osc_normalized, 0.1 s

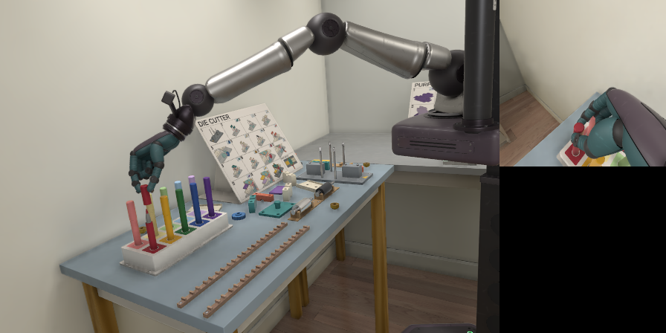R 398 729 193, -34 38 -86, 75 66 -1, 4, tips 16 34 125, 16 60 126, 7 45 63, -10 43 56, -22 42 51. Base. Camera -408 1025 420, 78 -57 -25, -61 -78 -11

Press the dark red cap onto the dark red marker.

[0.000, 0.000, 0.000, 0.000, 0.000, 0.000, 1.00, 0.000, 0.000, 0.000, 0.000, 0.000, 0.000, 0.000, 0.000, 0.000, 0.000, 0.000, 0.000, 0.000, 0.000, 0.000, 0.000, 0.000, 0.000]
